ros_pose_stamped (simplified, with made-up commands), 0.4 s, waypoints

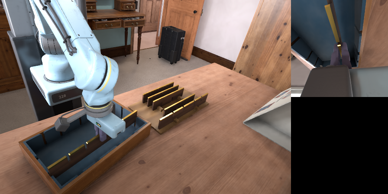R 600 -72 74, 0 0 -100, 98 19 0, 5. Camera 938 -234 460, -60 57 -56, 64 77 9
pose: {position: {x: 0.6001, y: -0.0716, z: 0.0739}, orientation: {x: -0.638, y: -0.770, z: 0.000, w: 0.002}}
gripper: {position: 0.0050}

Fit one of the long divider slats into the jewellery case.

pose: {position: {x: 0.6001, y: -0.0717, z: 0.0440}, orientation: {x: -0.641, y: -0.767, z: 0.000, w: -0.004}}
gripper: {position: 0.0003}
